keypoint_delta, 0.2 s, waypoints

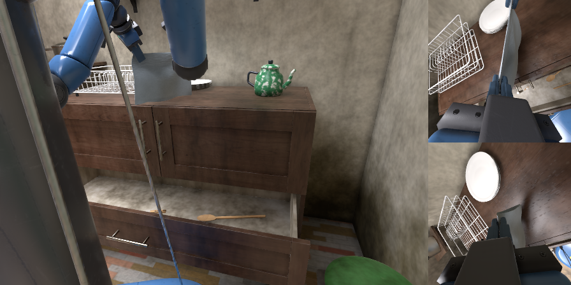R -117 25 1052, -17 84 51, 58 51 -64, 6. L -270 24 911, 12 73 68, 58 51 -64, 7. Base. Camera 1010, -1 38 93, 100 4 0

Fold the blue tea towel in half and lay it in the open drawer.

R475489457504492512493491516 L455486487498498503505494505 B500500500
